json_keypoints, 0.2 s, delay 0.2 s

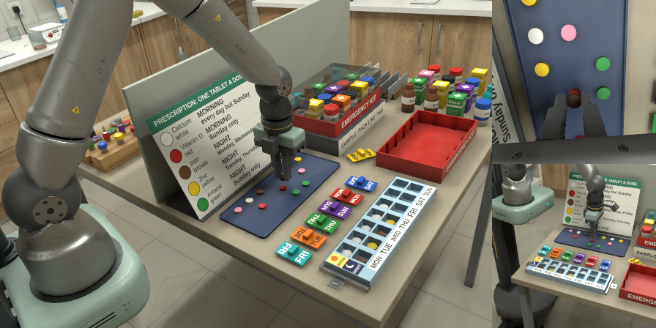R 514 -35 866, 0 0 -100, 20 -98 0, 17. Camera 1 -662 1412, 47 71 -53, 78 -61 -13
{"arm": {"points": [514.0, -34.9, 986.1, 510.5, -16.7, 866.1, 517.6, -52.6, 866.1]}}

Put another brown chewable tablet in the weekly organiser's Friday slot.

{"arm": {"points": [546.7, -125.1, 1001.2, 543.2, -107.8, 881.3, 550.0, -141.8, 881.2]}}
